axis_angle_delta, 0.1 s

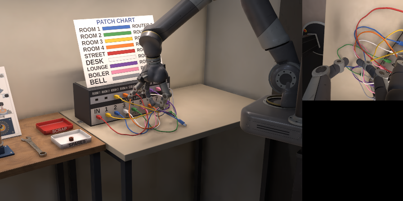R 536 155 122, 2 -14 -99, 100 -3 3, 22, tips 0 -24 175, 30 124 157, 0 21 178, -30 125 157. Base. Camera -402 1373 604, 59 -75 -29, -78 -62 0

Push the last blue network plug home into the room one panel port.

position: -2.2 -1.9 -0.8; rotation: 0.06 0.04 -1.00 16.0; gripper: 2.1; thumb: 0.0 0.0 0.0; index: 0.0 0.0 0.0; middle: 0.0 0.0 0.0; ring: 0.0 0.0 0.0
base: 0.0 0.0 0.0
